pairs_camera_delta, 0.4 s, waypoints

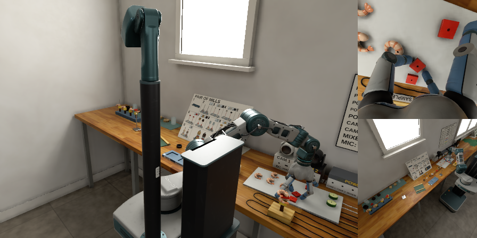R 570 355 1093, -2 95 32, 36 31 -88, 42, tips 0 -30 157, 124 0 138, 0 31 157, -124 0 138. Base. Camera 1558, 2 -94 -33

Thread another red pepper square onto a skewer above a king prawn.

position x=+0 y=+0 z=+0 rotation rx=+0.5 ry=-0.6 rz=+0.0 grip=-13 thumb thumb_x=+0 thumb_y=+7 thumb_z=+0 index index_x=+0 index_y=+0 index_z=+0 middle middle_x=+0 middle_y=-8 middle_z=+0 ring ring_x=+0 ring_y=+0 ring_z=+0 | base forward=+0 left=+0 turn_left=+0.0
